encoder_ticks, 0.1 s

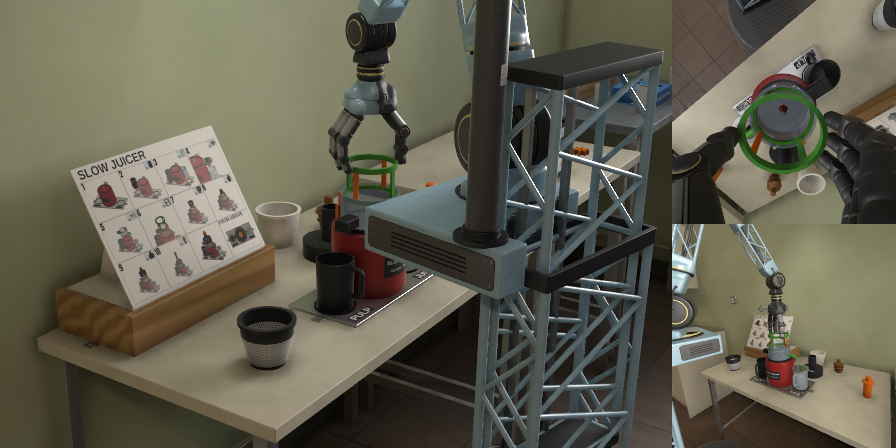R joints 19 14 6 132 -3 35 -75, 499 -110 313, -1 0 -100, 44 90 -1, 114, tips 0 -71 176, 30 60 178, 0 66 178, -30 60 178. Torso joints 571. Base. Camera -1005 1423 957, 68 -65 -35, -69 -73 0
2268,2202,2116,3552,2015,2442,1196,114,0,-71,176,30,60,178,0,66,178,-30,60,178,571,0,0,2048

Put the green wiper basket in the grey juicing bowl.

2264,2236,2112,3563,2006,2396,1204,99,0,-61,177,30,56,179,0,56,179,-30,56,179,571,0,0,2048
